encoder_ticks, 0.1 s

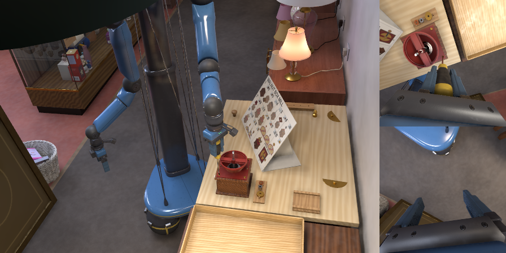R joints 78 -10 71 0 -62 0, 131 -449 726, 0 0 -100, 98 22 0, 94. L joints -18 43 58 0 -100 -137, 643 31 1051, 1 1 -100, 42 -91 0, 30. Torso joints 831. Base. Camera 1761 -362 2111, -76 20 -61, 33 94 -10
2930,1938,2861,2048,1347,2045,94,1839,2532,2706,2043,910,489,30,831,0,0,2048

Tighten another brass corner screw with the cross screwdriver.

2932,1938,2862,2048,1347,2043,94,1838,2526,2726,2042,902,587,0,831,0,0,2048
